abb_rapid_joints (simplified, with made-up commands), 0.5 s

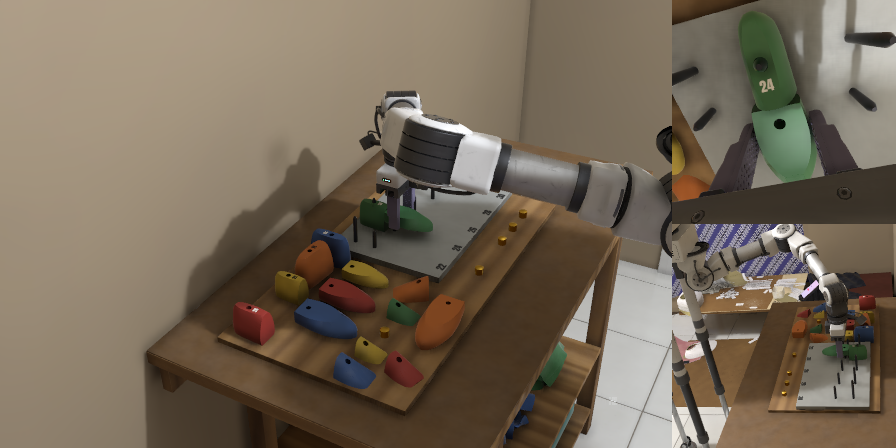R joints -21 103 108 90 76 73 -61, 758 -202 63, 0 0 -100, -7 -100 0, 46. Torso joints 631. Base. Camera 199 1065 928, 41 -74 -54, -89 -46 -4
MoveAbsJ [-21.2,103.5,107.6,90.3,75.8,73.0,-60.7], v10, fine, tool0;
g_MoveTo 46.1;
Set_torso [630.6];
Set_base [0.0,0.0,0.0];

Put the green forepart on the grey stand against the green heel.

MoveAbsJ [-20.7,101.5,109.4,89.9,77.6,71.1,-61.1], v50, fine, tool0;
g_MoveTo 35.7;
Set_base [-0.2,0.0,0.0];
